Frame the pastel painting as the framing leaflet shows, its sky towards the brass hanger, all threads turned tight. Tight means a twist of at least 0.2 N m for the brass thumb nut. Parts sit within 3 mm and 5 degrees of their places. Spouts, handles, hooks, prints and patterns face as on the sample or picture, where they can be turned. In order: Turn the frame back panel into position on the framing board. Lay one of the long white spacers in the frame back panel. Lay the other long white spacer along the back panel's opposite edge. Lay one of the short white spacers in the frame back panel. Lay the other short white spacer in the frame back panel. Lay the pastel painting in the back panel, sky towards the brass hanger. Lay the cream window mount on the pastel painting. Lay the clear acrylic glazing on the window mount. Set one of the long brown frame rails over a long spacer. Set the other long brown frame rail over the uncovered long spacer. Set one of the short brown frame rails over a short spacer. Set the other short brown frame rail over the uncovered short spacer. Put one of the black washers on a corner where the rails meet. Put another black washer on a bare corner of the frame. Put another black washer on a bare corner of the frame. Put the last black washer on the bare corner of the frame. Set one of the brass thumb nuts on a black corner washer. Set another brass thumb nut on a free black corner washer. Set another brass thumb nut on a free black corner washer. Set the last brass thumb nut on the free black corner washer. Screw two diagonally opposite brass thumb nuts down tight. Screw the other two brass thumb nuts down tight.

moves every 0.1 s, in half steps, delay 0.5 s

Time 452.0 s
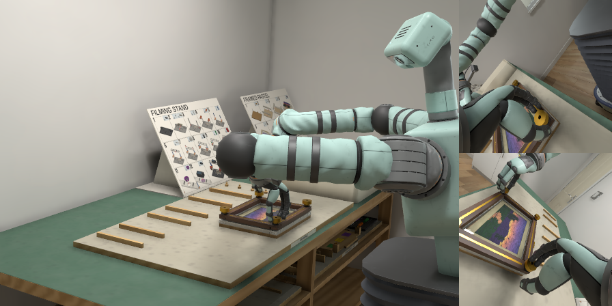C512 R530622712499600500423499436032t513516605i520561605m505561605e619571727 L534624647500600500436500423033t513483604i520438605m506438605e508566560

Rm500503501
hold
Ri501503501 L498498501
Rm500504501
Ri501504501m500504502
hold
R503514500
Lt500496500i500505500m500506500
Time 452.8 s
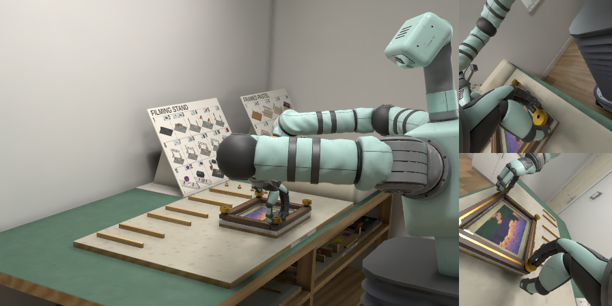C512 R530622712499600499423499436032t513516605i520561605m505561605e619571727 L534625647500600500436500423033t513483604i520438605m506438605e508567560

Rm500504502 Lt500490500i500511500m500511500
Ri501504502 Lt500496500i500502500m500502500
Ri501505502 Lt501485496i499507498m500506497
Lt502474490i498511496m499511494
Ri501505501 Lt503468486i498515495m499515493
Li498515495
Rm500504501 Lt503469486i498516494m500515494
